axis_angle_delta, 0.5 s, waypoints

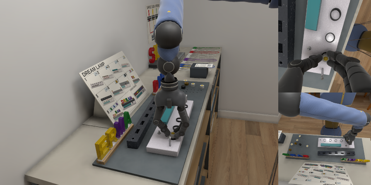R 558 148 922, -2 2 -100, -98 -17 2, 11, tips 0 -17 176, 15 15 177, -15 18 177. Base. Camera 372 836 1392, 37 -84 -39, -92 -37 -9

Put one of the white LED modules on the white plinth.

rotation: -0.26 -0.96 -0.06 0.6; gripper: 2.5; thumb: 0.0 -0.8 0.0; index: 0.0 0.9 0.1; middle: 0.0 0.7 0.1
base: 0.0 0.0 0.0
